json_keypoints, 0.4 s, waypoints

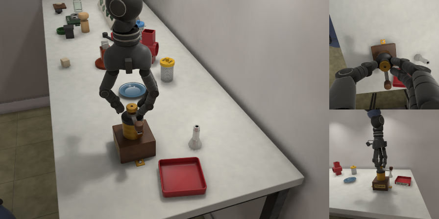R 679 -481 154, 0 0 -100, 92 -40 0, 34, tips 0 -29 176, 15 27 178, -15 27 178. Base. Camera 408 -1071 618, 43 68 -59, 85 -53 2
{"arm": {"points": [678.4, -480.9, 273.5, 654.1, -470.2, 153.5, 703.3, -491.8, 153.6], "thumb": [0.0, -28.9, 176.4], "index": [15.2, 27.2, 178.1], "middle": [-15.2, 27.5, 178.4]}, "base": [0.0, 0.0, 0.000]}

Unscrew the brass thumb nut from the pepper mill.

{"arm": {"points": [678.1, -480.5, 273.3, 658.1, -470.8, 153.3, 698.7, -490.1, 153.3], "thumb": [0.0, -24.9, 176.4], "index": [15.2, 22.2, 178.1], "middle": [-15.2, 21.5, 178.4]}, "base": [0.2, 0.1, 0.000]}
